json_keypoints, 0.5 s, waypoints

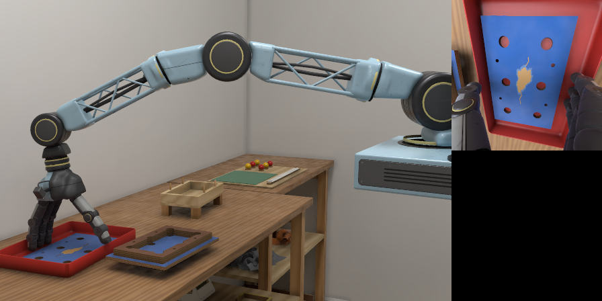R 831 426 37, -15 -3 -99, 98 15 -15, 152, tips 0 -102 171, 30 94 176, 0 96 176, -30 94 176. Camera -265 1536 495, 50 -85 -15, -86 -50 0
{"arm": {"points": [848.5, 429.8, 156.0, 746.7, 413.3, 50.2, 915.0, 439.6, 24.5], "thumb": [0.0, -101.5, 170.7], "index": [30.3, 93.6, 176.1], "middle": [0.0, 96.2, 175.8], "ring": [-30.3, 93.7, 176.1]}}

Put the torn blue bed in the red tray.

{"arm": {"points": [846.1, 429.7, 188.0, 744.1, 413.2, 82.5, 912.3, 439.5, 56.3], "thumb": [0.0, -97.6, 172.7], "index": [30.3, 96.2, 174.8], "middle": [0.0, 99.1, 174.3], "ring": [-30.3, 95.7, 174.8]}}
